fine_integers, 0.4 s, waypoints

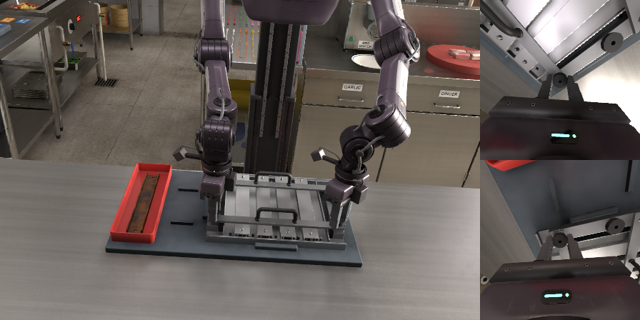R 579 -165 65, 0 0 -100, -99 15 0, 28. L 577 135 65, 0 -1 -100, -72 69 -1, 28. Base. Camera 1433 -131 739, -85 2 -52, -2 100 7
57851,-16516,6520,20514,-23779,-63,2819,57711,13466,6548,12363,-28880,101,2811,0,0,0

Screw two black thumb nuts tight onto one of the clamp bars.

57795,-16428,6506,14144,-28032,-29,0,57828,13600,6507,5040,-31006,81,4,-13,-13,0
